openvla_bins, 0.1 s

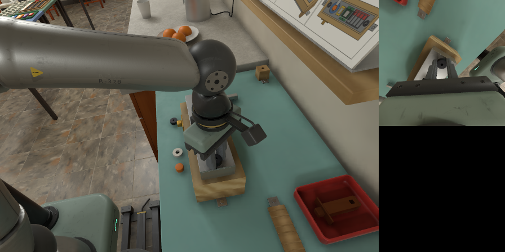R 58 71 472, 13 69 71, -69 58 -43, 22. Camera 524, -13 -69 -71

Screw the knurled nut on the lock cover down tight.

128 128 128 134 159 160 31
